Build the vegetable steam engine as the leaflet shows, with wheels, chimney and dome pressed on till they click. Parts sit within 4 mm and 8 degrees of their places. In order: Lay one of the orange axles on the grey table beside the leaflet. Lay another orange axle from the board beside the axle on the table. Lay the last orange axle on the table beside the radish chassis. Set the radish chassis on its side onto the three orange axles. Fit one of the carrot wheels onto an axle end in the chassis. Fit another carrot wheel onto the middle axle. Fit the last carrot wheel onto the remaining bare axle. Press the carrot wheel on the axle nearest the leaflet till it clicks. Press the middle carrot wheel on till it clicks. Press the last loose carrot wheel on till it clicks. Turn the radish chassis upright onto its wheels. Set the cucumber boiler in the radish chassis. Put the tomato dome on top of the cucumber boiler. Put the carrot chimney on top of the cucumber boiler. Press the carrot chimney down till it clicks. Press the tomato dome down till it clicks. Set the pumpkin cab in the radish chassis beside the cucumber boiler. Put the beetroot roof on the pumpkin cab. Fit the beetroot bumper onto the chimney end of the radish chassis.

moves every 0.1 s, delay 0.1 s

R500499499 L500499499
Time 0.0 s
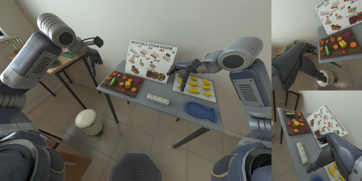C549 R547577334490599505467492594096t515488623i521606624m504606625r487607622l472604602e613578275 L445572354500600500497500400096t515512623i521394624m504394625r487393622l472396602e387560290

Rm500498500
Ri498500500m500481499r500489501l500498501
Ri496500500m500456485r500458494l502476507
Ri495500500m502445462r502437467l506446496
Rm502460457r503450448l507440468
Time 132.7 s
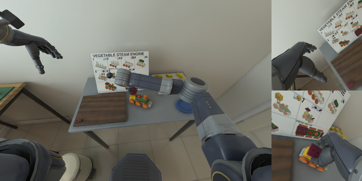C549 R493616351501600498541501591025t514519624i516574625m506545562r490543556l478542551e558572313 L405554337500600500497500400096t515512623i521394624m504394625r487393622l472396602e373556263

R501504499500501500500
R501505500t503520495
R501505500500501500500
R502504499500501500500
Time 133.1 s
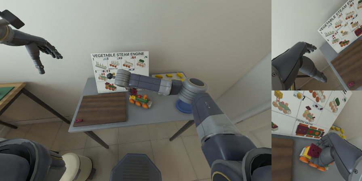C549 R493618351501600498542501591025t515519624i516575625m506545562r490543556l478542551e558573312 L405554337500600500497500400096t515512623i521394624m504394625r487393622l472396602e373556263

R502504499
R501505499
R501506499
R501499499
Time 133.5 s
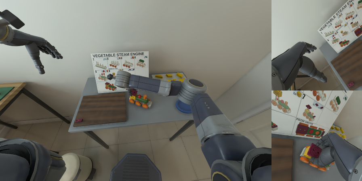C549 R493619351501600499542500591025t515519624i516574625m506545562r490543556l478542551e558574313 L405554337500600500497500400096t515512623i521394624m504394625r487393622l472396602e373556264

hold
hold
R501500499
hold
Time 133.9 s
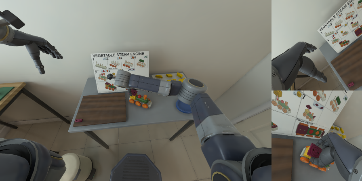C549 R493619351502600498542501591025t515519624i516574625m506545562r490543556l478542551e558573312 L405554337500600500497500400096t515512623i521394624m504394625r487393622l472396602e373556263

Rt503520496
hold
R502496499501501500500
R502490499
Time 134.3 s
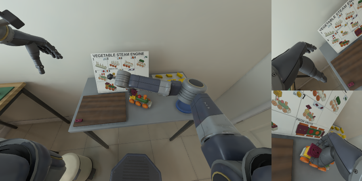C549 R493618351502600499543501590026t516519624i516574625m506545562r490543556l478542551e558573312 L405554337500600500497500400096t515512623i521394624m504394625r487393622l472396602e373556263

R501490499
hold
R501498499
hold
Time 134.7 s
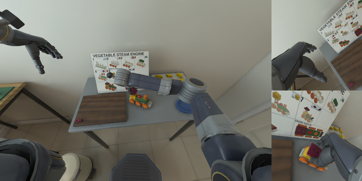C549 R493616351502600499543500590026t516519624i516574625m506545562r490543556l478542551e557572313 L405554337500600500497500400096t515512623i521394624m504394625r487393622l472396602e373556263

hold
R501501499
R502503499500499499500
R502505498
R502505498499499499500
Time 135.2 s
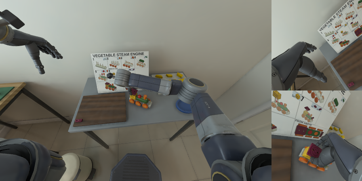C549 R493617351503600499542500591026t516519624i516574625m506545562r490543556l478542551e558573312 L405554337500600500497500400096t515512623i521394624m504394625r487393622l472396602e373556263

R502505499
R502505499500499500500
R502505499500499500500
R501505498
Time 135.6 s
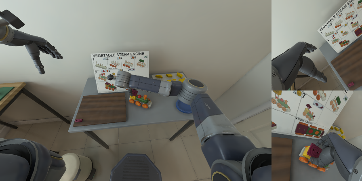C549 R494620351503600498541500591025t516519624i516574625m506545562r490543556l478542551e558574312 L405554337500600500497500400096t515512623i521394624m504394625r487393622l472396602e373556263

R501505498
R500503499
R501501499
hold
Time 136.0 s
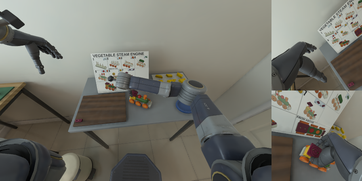C549 R494621351503600498541501591025t516519624i516574626m506545562r490543556l478542551e558575312 L405554337500600500497500400096t515512623i521394624m504394625r487393622l472396602e373556263

hold
Rt502518497i501481496
R501499499501500501500t501508499i500491499
Rt500499500i500501500
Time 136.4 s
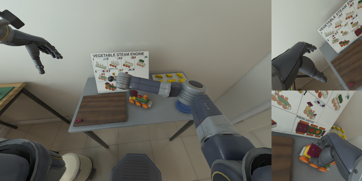C549 R494621351503600499541500591026t517519624i515575626m506545562r490543556l478542551e558575312 L405554337500600500497500400096t515512623i521394624m504394625r487393622l472396602e373556263

Rt500498500i501502500
R501499499500500501500t500497500i501503500
R500497498500499502500t500497500i501503500
R498489498501496501500t500495500i500505500m500499504r500499502l500499501
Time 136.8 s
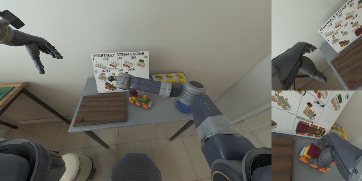C549 R494621351501600499540501591031t516516624i516578626m506545562r490543556l478542551e559575312 L405554337500600500497500400096t515512623i521394624m504394625r487393622l472396602e373556263

R495482497501491500500t499496500i499504500m500499506r500500504l501498505e503488502
R488483493500482500500t499497500m500500506r500499504l500498504e504487502
R479488488500474500500m500500506r500498506l501498504e504492501
R470491484500471500500m500499505r500498505l500499504e498496501
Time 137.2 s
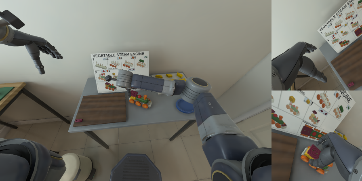C549 R488614348502600500516500599036t516512624i515582626m506545570r490542561l478540555e561571312 L405554337500600500497500400096t515512623i521394624m504394625r487393622l472396602e373556263

R462494480500471501500m500499504r500500503l501500504e492498501
R456496477500471501500r500500502e485497502
R453499475500472500500m500500501r500500502
R452500474500473500500m500500501l500500501
